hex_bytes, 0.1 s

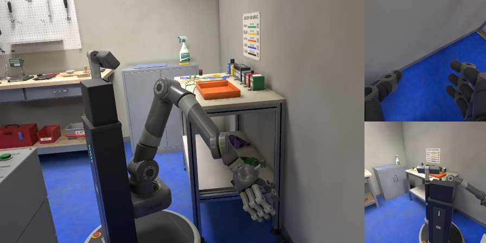R 272 651 977, 58 74 -34, -50 -1 -86, 97, tips 0 -61 176, 30 58 178, 0 59 178, -30 59 178. Base. Camera 1274, -2 30 95, 100 8 0

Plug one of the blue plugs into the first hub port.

80080080080080080061180082480D8007F28078007EA8068007F3807800800800
